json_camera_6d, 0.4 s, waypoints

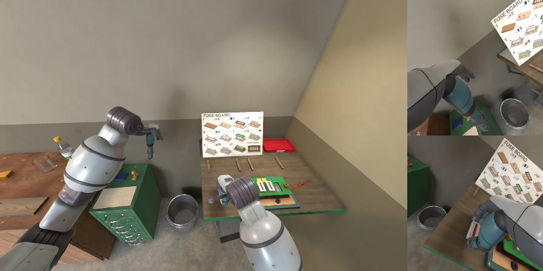R 94 296 664, 0 81 59, -7 -59 81, 49, tips 21 25 153, 34 94 155, 9 95 155. L -251 55 709, 0 79 61, -8 60 -79, 119, tips 21 13 152, 30 -130 154, 6 -130 154. Base. Camera 683, 0 -80 -61
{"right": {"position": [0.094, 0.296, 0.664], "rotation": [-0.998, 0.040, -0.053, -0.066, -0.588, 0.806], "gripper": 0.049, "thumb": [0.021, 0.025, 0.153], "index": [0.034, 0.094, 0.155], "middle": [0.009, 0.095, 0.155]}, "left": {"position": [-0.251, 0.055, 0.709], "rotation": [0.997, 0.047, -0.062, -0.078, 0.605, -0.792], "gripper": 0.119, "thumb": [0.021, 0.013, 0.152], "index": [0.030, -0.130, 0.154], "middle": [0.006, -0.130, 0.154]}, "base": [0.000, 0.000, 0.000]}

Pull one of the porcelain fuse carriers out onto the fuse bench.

{"right": {"position": [0.094, 0.296, 0.664], "rotation": [-0.998, 0.040, -0.053, -0.066, -0.588, 0.806], "gripper": 0.052, "thumb": [0.021, 0.024, 0.153], "index": [0.034, 0.095, 0.155], "middle": [0.009, 0.096, 0.155]}, "left": {"position": [-0.251, 0.055, 0.709], "rotation": [0.997, 0.048, -0.062, -0.078, 0.605, -0.792], "gripper": 0.119, "thumb": [0.021, 0.013, 0.152], "index": [0.030, -0.130, 0.154], "middle": [0.006, -0.130, 0.154]}, "base": [0.000, 0.000, 0.000]}
